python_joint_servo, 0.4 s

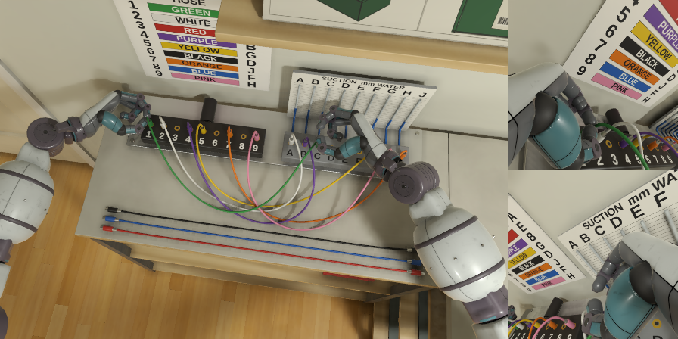R joints 107 44 -71 83 111 -27 39, 938 -78 144, -1 92 -39, 100 1 0, 3, tips 24 42 133, 27 76 135, 9 54 93. L joints 97 53 -60 62 139 -47 2, 942 354 74, 1 -93 -38, -100 -1 1, 0, tips 23 -49 134, 28 -66 136, 9 -55 80. Torso joints 291. Base. Camera 478 -9 1094, 34 6 -94, 16 -99 -1
right.servo_j([1.866, 0.774, -1.242, 1.446, 1.935, -0.463, 0.679])
right.gripper.move(0.003)
right.move_thumb(0.024, 0.042, 0.133)
right.move_index(0.027, 0.076, 0.135)
right.move_middle(0.009, 0.054, 0.093)
left.servo_j([1.695, 0.919, -1.040, 1.090, 2.420, -0.818, 0.034])
left.gripper.move(0.000)
left.move_thumb(0.023, -0.049, 0.134)
left.move_index(0.028, -0.066, 0.136)
left.move_middle(0.009, -0.055, 0.080)
torso.move(0.291)
base.move(0.000, 0.000, 0.000)

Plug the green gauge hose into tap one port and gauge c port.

right.move_thumb(0.024, 0.041, 0.133)
right.move_index(0.026, 0.076, 0.135)
right.move_middle(0.008, 0.054, 0.093)
left.servo_j([1.696, 0.920, -1.039, 1.089, 2.420, -0.818, 0.034])
left.gripper.move(0.005)
left.move_thumb(0.025, -0.039, 0.133)
left.move_index(0.026, -0.077, 0.135)
left.move_middle(0.008, -0.055, 0.090)
